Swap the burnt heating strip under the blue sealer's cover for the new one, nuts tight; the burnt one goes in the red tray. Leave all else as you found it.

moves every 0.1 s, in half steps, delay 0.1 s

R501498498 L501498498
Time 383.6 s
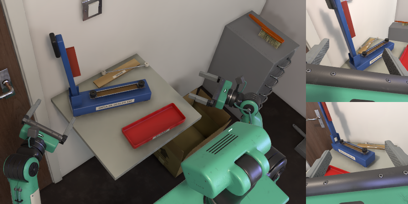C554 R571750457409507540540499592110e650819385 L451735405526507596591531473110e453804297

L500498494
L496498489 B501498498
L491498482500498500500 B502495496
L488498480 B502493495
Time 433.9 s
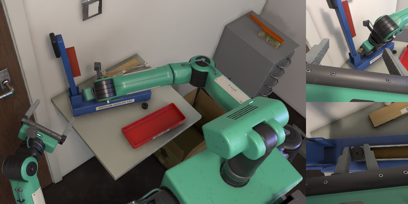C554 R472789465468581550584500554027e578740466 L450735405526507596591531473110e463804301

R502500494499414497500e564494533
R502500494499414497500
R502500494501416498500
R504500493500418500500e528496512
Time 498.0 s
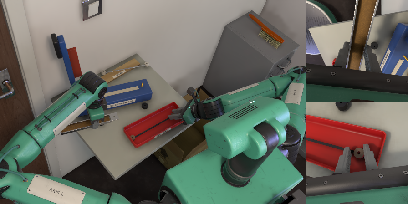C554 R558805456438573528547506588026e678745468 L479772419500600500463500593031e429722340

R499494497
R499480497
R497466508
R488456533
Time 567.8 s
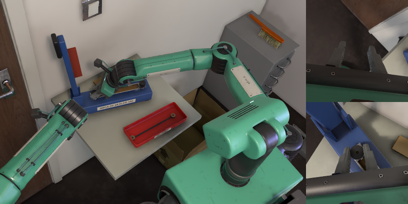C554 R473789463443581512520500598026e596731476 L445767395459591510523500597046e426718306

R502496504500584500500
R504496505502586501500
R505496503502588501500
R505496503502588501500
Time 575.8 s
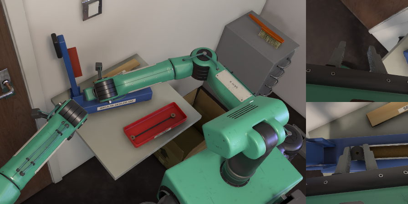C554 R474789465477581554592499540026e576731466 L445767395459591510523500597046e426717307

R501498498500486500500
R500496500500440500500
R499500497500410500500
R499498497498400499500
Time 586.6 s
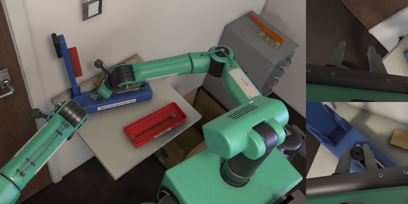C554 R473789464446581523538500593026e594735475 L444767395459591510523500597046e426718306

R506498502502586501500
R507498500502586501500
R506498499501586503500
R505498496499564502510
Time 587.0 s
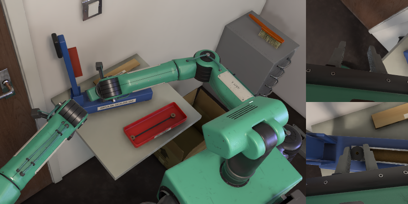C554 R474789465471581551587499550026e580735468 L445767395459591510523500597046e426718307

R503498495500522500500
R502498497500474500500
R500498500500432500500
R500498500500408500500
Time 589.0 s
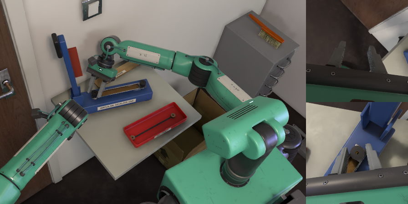C554 R474789462474581447411500545036e579742466 L445766395459591510523500597046e426718307

hold
R501500498
R500500500
hold
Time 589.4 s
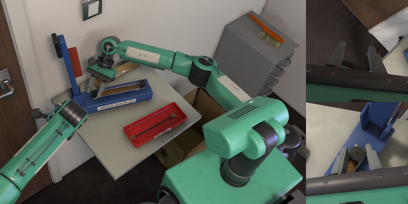C554 R474789462474581448411500545036e579742466 L445767395459591510523500597046e426718306

hold
R506496499500506500485
R506496499499516502500
R503498502501544503500
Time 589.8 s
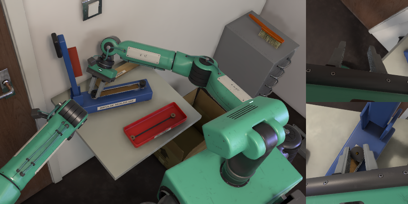C554 R474789462472581449412500548026e579742466 L445767395459591510523500597046e426718307

R502498504502572501500
R502498504500584500500
R502498504500586500490
R505498503500582500500
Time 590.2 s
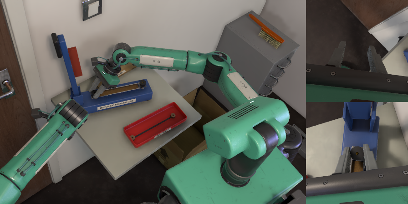C554 R473789462449581471450500586026e593741473 L445766395459591510523500597046e426718306

R505498503500578500500e519464511
R506498502500576500500e499480502
R506498502500574500500
R507498500500576500500
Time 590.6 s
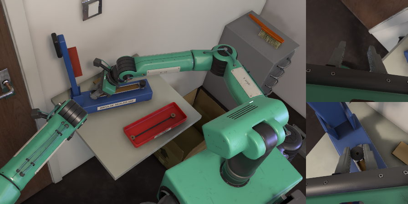C554 R472789463441581504507500600026e597734476 L444767395459591510523500597046e426718306

R509498501500582500500
R509498501500586500500
R508498498500586500500
R508498498499586502500
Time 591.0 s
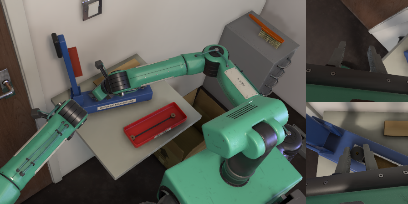C554 R473789464455581538564500576026e588732472 L444767395459591510523500597046e426718306

R508496498499586502500
R508496496501568503510
R504496493502528501500
R502496497500480500500
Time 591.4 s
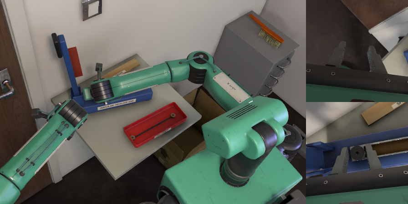C554 R474789464481581556595500532036e573734464 L445767395459591510523500597046e426718307

R500498500498436499500
R500500500498408499500e581492549
R499500497500400500500
R499498494500402500500
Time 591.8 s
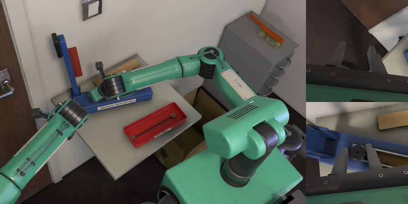C554 R474789464457581539566499575036e583733470 L445766395459591510523500597046e426718307

R499498494500412500500e554488524
R501498496499420502500
R502496497499424502500
R503498495498426499500
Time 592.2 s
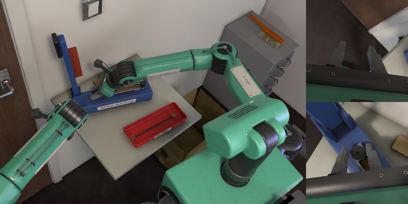C554 R473789463442581505507499600036e596731476 L445767395459591510523500597046e426718306

R502496497500426500500
R502498494500422500500
R504498493500420500500e461548479
R506498494500414500500e437540468
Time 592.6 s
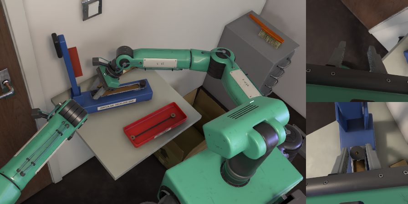C554 R473789463449581472451500587036e596738475 L445767395459591510523500597046e426718306

R506498494500406500500
R506496494499424502500
R505496496501462503500
R506498499502490501500
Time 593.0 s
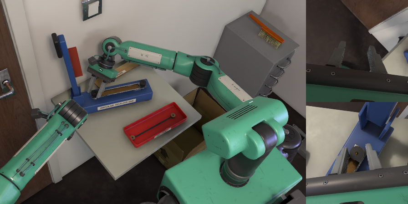C554 R474789462473580447411500546036e580742467 L444767395459591510523500597046e426718306

hold
hold
hold
R501498498501506498485
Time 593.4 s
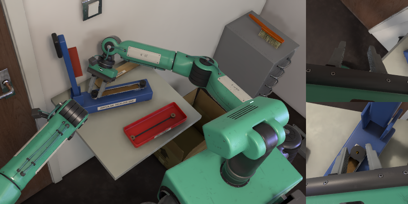C554 R474789462473581447411500545036e579742466 L445766395459591510523500597046e426718307

R500498500501518498500
R501498503502546501500
R499498504502572501500
R501500506502584501500
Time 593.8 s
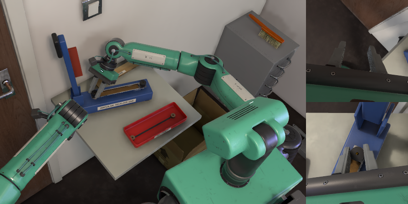C554 R473789462462581456425500566026e585743469 L445766395459591510523500597046e426718307

R501500506502586501500
R504500505499582502490
R504500505500578500500e518466509
R505500503500576500500
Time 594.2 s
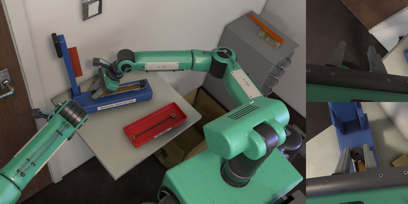C554 R473789463442581488478499598026e597737476 L445767395459591510523500597046e426718306

R505500503500574500500e482480495
R506500502500576500500
R506500502500582500500
R507498500500586500500
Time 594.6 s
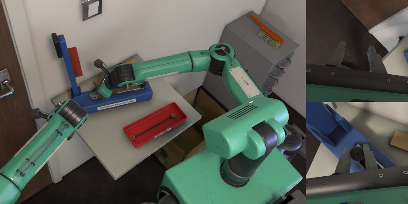C554 R473789464445581522536499593026e594732475 L444767395459591510523500597046e426718306

R507498500500586500500
R508498498499586502500
R507498497501586503500
R506498494502568501510
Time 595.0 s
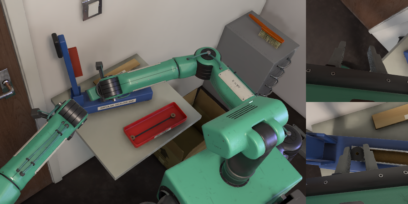C554 R474789465470581551586499551026e580732468 L445767395459591510523500597046e426718307

R504498493500526500500
R502498497499480502500
R501498503499436502500
R500498500500408500500
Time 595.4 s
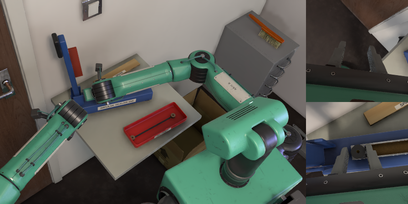C554 R474789464473581553589500546036e575733464 L445767395459591510523500597046e426718307

R501498496501400498500e579494543
R499498494500404500500
R497498493498412499500e552490523
R499498494498418499500
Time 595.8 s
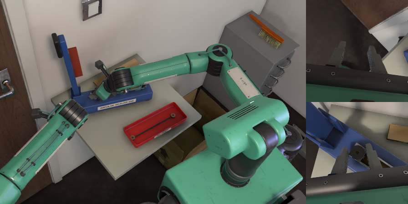C554 R473789464446581522536499593036e592732474 L445766395459591510523500597046e426718307

R501496496499424502500
R503498495499426502500
R504496498500426500500
R503498495500424500500
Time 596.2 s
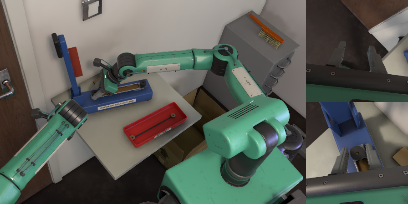C554 R473789463443581488479500598036e597734476 L445767395459591510523500597046e426718306

R503498492500420500500e459550478
R504498493500414500500
R506500494500406500500
R506496494500424500500
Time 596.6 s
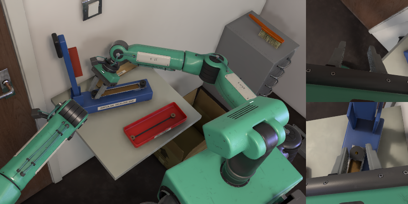C554 R473789462461581456425500567036e589742472 L445767395459591510523500597046e426718306

R505496496500462500500
R506496499502490501500
hold
hold
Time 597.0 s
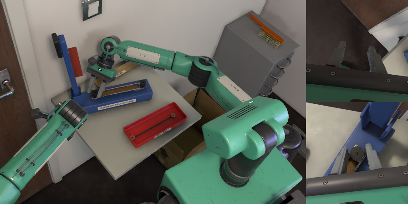C554 R474789462474581447411500545036e579742466 L445767395459591510523500597046e426718307

hold
R500500500500506500464
R502500501500516500500
R502500504502540501500
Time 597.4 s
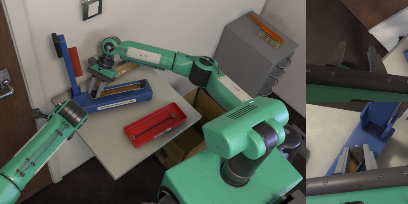C554 R474789462472581448412500548026e579742466 L445766395459591510523500597046e426718307

R501500506502562501500
R501500506502570501500
R502500504502572501500
R502500504502572501500
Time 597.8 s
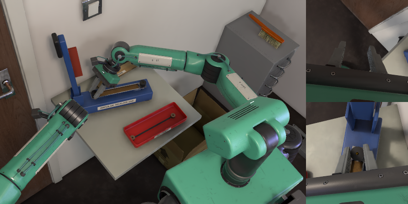C554 R473789462452581466443500582026e591742472 L445766395459591510523500597046e426718307

R504502505502570501500
R504502505503572499500
R505502503501572498500
R505502503500566500500
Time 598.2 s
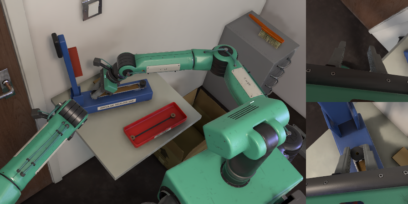C554 R473789463441581496493500600026e597735476 L445766395459591510523500597046e426718306

R506500502500562500500
R506500502500562500500
R506500502500558500500
R506500499502538501500
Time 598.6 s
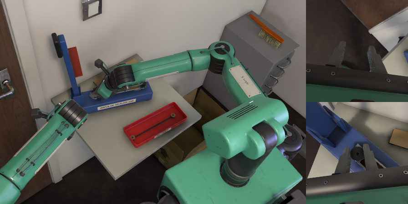C554 R473789464445581522538500593026e593730475 L445767395459591510523500597046e426718307

hold
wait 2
R503498499500500500500
hold
hold
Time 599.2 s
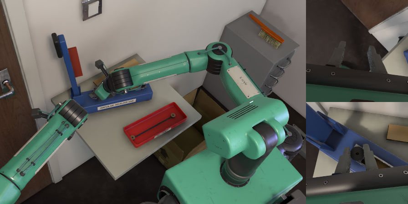C554 R473789464448580528547500588026e591730474 L445766395459591510523500597046e426718307

hold
R503498499500500500510
hold
hold
hold
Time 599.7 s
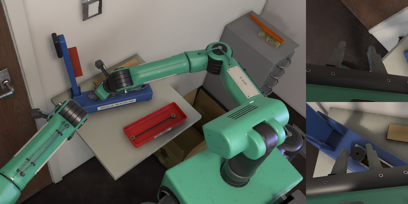C554 R473789464448580528547500588036e591730474 L445767395459591510523500597046e426718306

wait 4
R506496499500502500500
hold
R504496501500502500500
R503498499
hold
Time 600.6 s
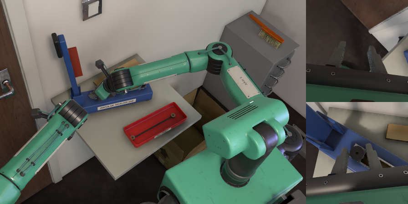C554 R473789464448581529548500588036e591729474 L445767395459591510523500597046e426718307

R503498499
R503486499
R507470497500500500504
R521452497502496501500
